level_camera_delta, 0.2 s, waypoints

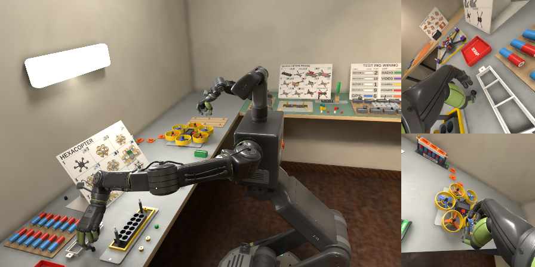R -19 581 1614, -1 100 0, -78 -1 63, 11, tips 17 29 106, 18 65 108, 6 44 74, -10 40 66, -21 39 59. L -450 733 797, -2 100 -7, 35 7 93, 23, tips 15 -28 124, 24 -66 126, 6 -66 125, -10 -40 66, -22 -39 59. Base. Camera 1590, -3 39 92, 100 8 0

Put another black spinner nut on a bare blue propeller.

R500500500500501499499t500500500i499500500m500500499r500500500l500500500 L501503500500500500499t500499500i500501500m500500500r500500499l500500499 B500501500
